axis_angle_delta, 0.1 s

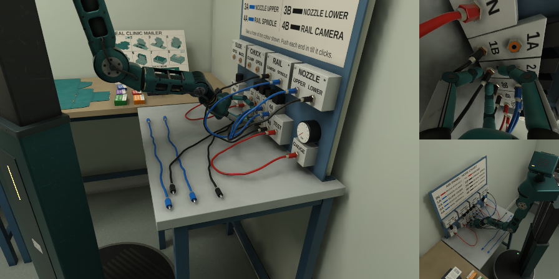R 501 -276 58, 62 -68 -39, -33 -67 66, 32, tips 0 -23 153, 24 14 154, -19 11 153. Base. Camera -360 -697 444, 73 50 -46, 57 -82 2

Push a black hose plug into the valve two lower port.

position: -0.3 0.1 -0.5; rotation: -0.62 -0.65 0.44 9.1; gripper: 2.8; thumb: 0.0 0.1 0.0; index: -0.5 -0.3 -0.1; middle: 0.0 0.0 0.0
base: 0.0 0.0 0.0
